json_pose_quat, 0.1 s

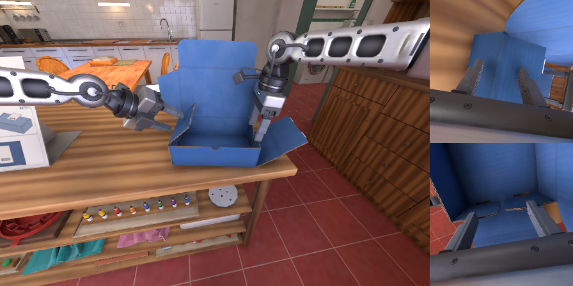R 517 -123 83, 0 15 -99, 100 0 0, 77. L 534 127 98, 49 -61 -62, 0 -71 70, 55. Base. Head 0 38. Camera 125 0 332, 79 0 -61, 0 -100 0
{"right": {"position": [0.517, -0.123, 0.083], "rotation": [0.052, -0.706, -0.705, -0.051], "gripper": 0.077}, "left": {"position": [0.534, 0.127, 0.098], "rotation": [0.366, 0.895, 0.096, 0.237], "gripper": 0.055}, "base": [0.000, 0.000, 0.000], "head": [0.000, 0.662]}

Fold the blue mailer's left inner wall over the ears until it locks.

{"right": {"position": [0.516, -0.122, 0.073], "rotation": [0.054, -0.705, -0.706, -0.048], "gripper": 0.078}, "left": {"position": [0.534, 0.111, 0.084], "rotation": [0.294, 0.924, 0.074, 0.234]}}
